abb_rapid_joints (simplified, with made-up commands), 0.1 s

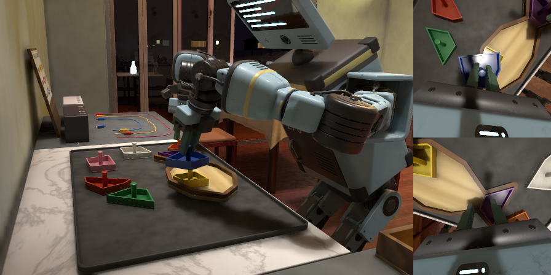R joints 137 29 -98 106 -83 79 -139, 505 -79 99, 15 10 -98, 58 -82 1, 38. L joints 121 42 -77 100 95 -82 -7, 557 146 127, 16 -34 -93, -91 -42 -1, 15. Torso joints 355. Camera 809 984 379, -33 -91 -25, -94 34 2
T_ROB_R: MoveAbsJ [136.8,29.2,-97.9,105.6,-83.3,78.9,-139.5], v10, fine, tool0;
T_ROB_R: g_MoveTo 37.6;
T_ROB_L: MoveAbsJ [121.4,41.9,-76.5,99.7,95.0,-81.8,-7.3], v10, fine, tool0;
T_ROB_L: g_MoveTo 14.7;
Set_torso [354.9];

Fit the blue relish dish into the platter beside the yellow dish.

T_ROB_R: MoveAbsJ [138.1,37.3,-99.7,109.0,-80.3,82.4,-141.5], v400, fine, tool0;
T_ROB_L: MoveAbsJ [119.3,41.2,-74.3,107.3,100.7,-83.8,-19.6], v500, fine, tool0;
T_ROB_L: g_MoveTo 0.0;
Set_torso [356.0];
